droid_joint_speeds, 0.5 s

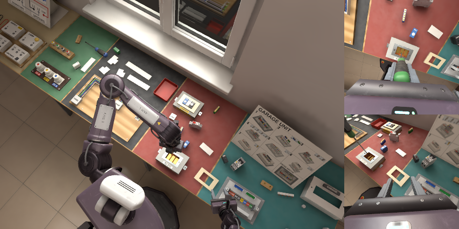R joints 63 87 -90 130 -26 -3 -114, 418 -177 167, 41 58 -70, 82 -58 0, 50. L joints 115 37 -117 124 -69 10 25, 381 125 208, 0 -2 -100, 50 -86 1, 29. Torso joints 807. Base. Camera 146 -132 1508, 26 28 -92, 75 -66 1

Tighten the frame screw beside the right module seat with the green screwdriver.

[0.00, 0.00, 0.00, 0.00, 0.00, 0.00, 0.00, 0.54, -0.09, -0.16, 0.11, -0.08, -0.04, -0.04, 2.12, 1.00, 0.001, 0.000, 0.000, 0.000]
